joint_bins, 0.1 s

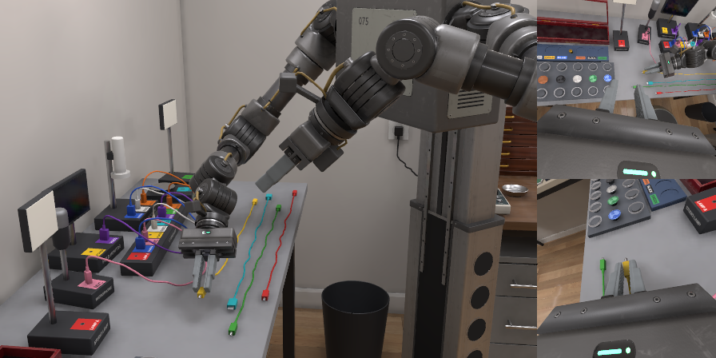R joints 37 18 -63 82 -25 -21 -132, 573 36 65, 45 69 -57, 81 -58 -7, 12. L joints 70 64 -57 120 -62 -3 -87, 539 271 344, 46 -54 -71, -76 -65 0, 30. Torso joints 862. Base. Camera 934 1044 625, -43 -85 -31, -89 46 -2

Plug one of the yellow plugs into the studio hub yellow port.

124 132 139 141 123 121 154 0 128 128 128 128 128 128 128 69 128 128 128 128
